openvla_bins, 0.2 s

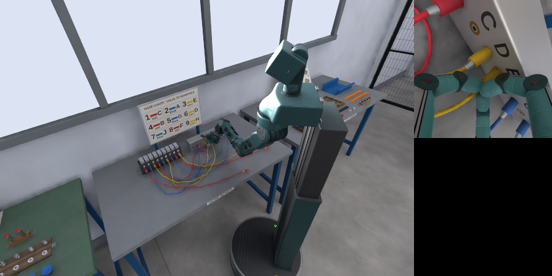R 20 33 1556, -27 33 90, 48 -77 42, 2, tips 0 -10 137, 4 3 132, -10 6 138. Base. Camera 1030, -8 -78 -62

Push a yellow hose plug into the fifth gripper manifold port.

126 125 131 128 128 128 6 128 128 128 128 128 128 128 128 128 128 128 128
